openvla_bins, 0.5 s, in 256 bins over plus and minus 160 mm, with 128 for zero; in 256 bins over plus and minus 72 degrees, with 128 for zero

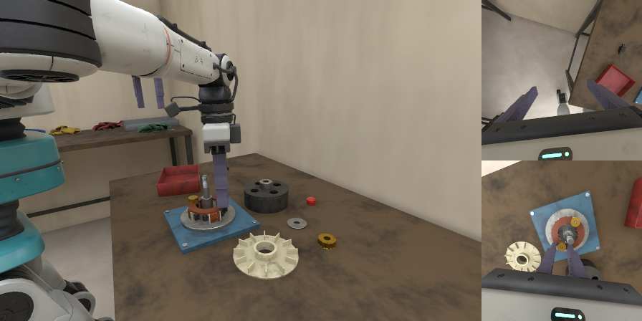R -39 81 534, 5 96 29, -4 -29 96, 28. L -348 -214 947, 5 96 29, 78 14 -61, 128. Base. Camera 292, -5 -96 -29

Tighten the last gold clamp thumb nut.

128 128 128 127 105 121 0 128 128 128 128 128 128 255 128 128 128
